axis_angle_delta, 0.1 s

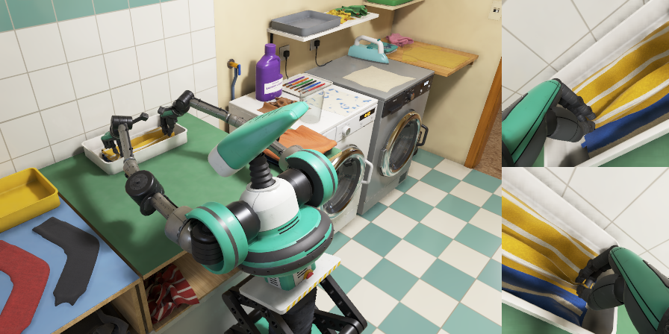R 815 -135 916, 6 4 -100, 100 0 6, 0, tips 15 40 123, 24 53 125, 6 53 124, -10 43 56, -22 42 51. L 812 97 920, 7 -5 -100, -100 1 -7, 0, tips 15 -36 125, 23 -48 125, 4 -51 126, -10 -43 56, -22 -42 50. Base. Camera -562 716 1791, 59 -58 -55, -70 -71 0

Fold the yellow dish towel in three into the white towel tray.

right position: 0.0 0.0 0.0; thumb: 0.1 0.9 -0.3; index: -0.1 -0.3 -0.2; middle: -0.1 -0.2 -0.2; ring: 0.0 -0.1 0.2; little: 0.0 -0.1 0.1
left position: 0.0 0.0 0.0; thumb: 0.2 -1.6 -0.6; index: 0.0 0.4 -0.2; middle: 0.2 0.5 -0.4; ring: 0.0 0.1 0.2; little: 0.1 0.0 0.0
base: 0.0 0.0 0.0
